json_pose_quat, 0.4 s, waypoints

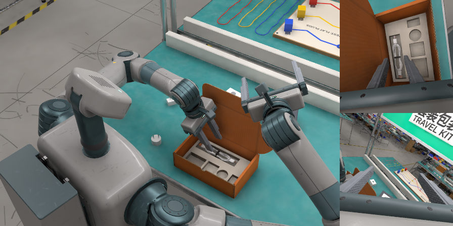R 531 -154 485, 72 67 -19, 69 -63 37, 128. L 505 21 93, 27 -23 -93, -96 -16 -24, 44. Base. Camera -292 -707 1317, 45 54 -71, 73 -68 -5
{"right": {"position": [0.531, -0.154, 0.485], "rotation": [0.118, -0.651, -0.415, -0.625], "gripper": 0.128}, "left": {"position": [0.505, 0.021, 0.093], "rotation": [0.005, -0.741, 0.646, -0.181], "gripper": 0.044}, "base": [0.000, 0.000, 0.000]}

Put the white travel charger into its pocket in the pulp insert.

{"right": {"position": [0.530, -0.153, 0.485], "rotation": [0.117, -0.651, -0.415, -0.625]}, "left": {"position": [0.443, 0.159, 0.126], "rotation": [-0.090, -0.664, 0.716, -0.197]}}
